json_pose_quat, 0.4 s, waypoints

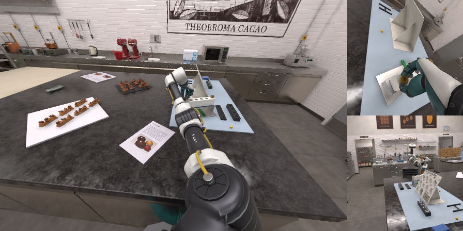R 383 -788 169, 1 0 -100, -15 -99 0, 21, tips 15 30 124, 24 66 125, 6 67 125, -10 41 58, -21 40 53. Base. Head -58 34. Camera 59 -81 563, 41 -70 -58, -85 -53 3
{"arm": {"position": [0.383, -0.788, 0.169], "rotation": [0.002, -0.997, 0.073, -0.005], "gripper": 0.021, "thumb": [0.015, 0.030, 0.124], "index": [0.024, 0.066, 0.125], "middle": [0.006, 0.067, 0.125], "ring": [-0.010, 0.041, 0.058], "little": [-0.021, 0.040, 0.053]}, "base": [0.000, 0.000, 0.000], "head": [-1.016, 0.599]}

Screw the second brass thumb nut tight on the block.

{"arm": {"position": [0.381, -0.789, 0.167], "rotation": [0.001, -0.987, -0.161, -0.002], "gripper": 0.025, "thumb": [0.015, 0.029, 0.124], "index": [0.024, 0.068, 0.125], "middle": [0.006, 0.069, 0.124], "ring": [-0.010, 0.040, 0.059], "little": [-0.021, 0.039, 0.054]}}
